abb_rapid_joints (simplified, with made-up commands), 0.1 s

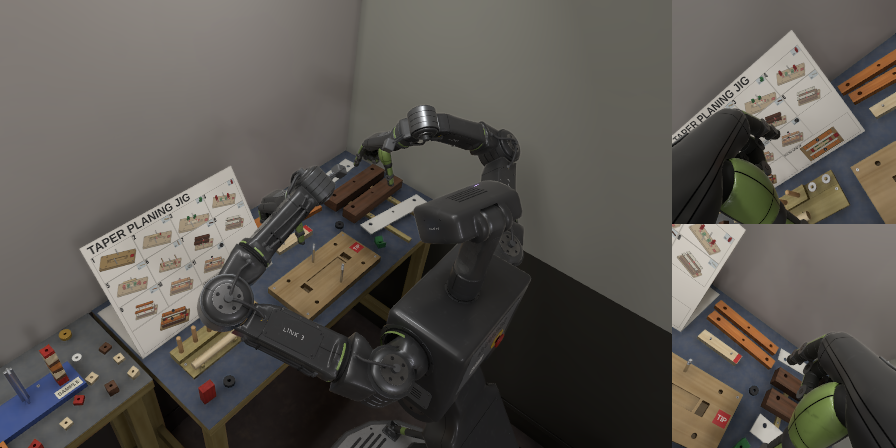R joints 115 59 -74 118 -92 98 -122, 417 -233 352, 0 0 -100, 100 0 0, 69, tips 15 -11 123, 15 103 124, 6 44 75, -10 40 66, -22 39 60. L joints 113 30 -78 109 80 -98 77, 452 65 329, 0 0 -100, -100 0 0, 72, tips 15 12 123, 16 -105 124, 6 -44 75, -10 -40 66, -22 -39 60. Torso joints 432. Base. Camera -189 710 1204, 44 -58 -68, -75 -65 7
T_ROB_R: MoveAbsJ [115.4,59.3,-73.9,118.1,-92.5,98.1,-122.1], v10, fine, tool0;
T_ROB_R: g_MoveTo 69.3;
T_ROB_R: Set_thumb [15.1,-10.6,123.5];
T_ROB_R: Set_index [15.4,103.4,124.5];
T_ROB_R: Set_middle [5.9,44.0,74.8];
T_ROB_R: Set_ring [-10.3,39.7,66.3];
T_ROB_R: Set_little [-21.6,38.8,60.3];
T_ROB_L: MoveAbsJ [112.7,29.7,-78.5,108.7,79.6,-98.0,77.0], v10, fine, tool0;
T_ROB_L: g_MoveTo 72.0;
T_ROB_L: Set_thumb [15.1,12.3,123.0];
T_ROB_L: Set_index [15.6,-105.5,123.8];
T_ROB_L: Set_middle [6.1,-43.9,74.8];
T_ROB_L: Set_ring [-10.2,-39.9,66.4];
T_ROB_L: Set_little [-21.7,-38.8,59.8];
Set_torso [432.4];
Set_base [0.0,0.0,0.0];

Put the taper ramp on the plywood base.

T_ROB_R: MoveAbsJ [113.7,54.7,-75.3,112.0,-95.9,96.6,-123.6], v300, fine, tool0;
T_ROB_R: g_MoveTo 52.1;
T_ROB_R: Set_thumb [15.1,2.4,124.5];
T_ROB_R: Set_index [15.4,90.4,125.5];
T_ROB_R: Set_middle [5.8,43.3,75.1];
T_ROB_R: Set_ring [-10.4,39.8,66.9];
T_ROB_R: Set_little [-21.4,38.8,60.2];
T_ROB_L: MoveAbsJ [112.7,29.7,-78.5,108.7,79.6,-97.9,76.9], v20, fine, tool0;
T_ROB_L: g_MoveTo 71.9;
T_ROB_L: Set_thumb [15.1,12.0,123.1];
T_ROB_L: Set_index [15.8,-105.7,124.2];
T_ROB_L: Set_middle [6.6,-43.2,75.0];
T_ROB_L: Set_little [-21.1,-38.8,60.2];
Set_base [-0.1,0.0,0.0];
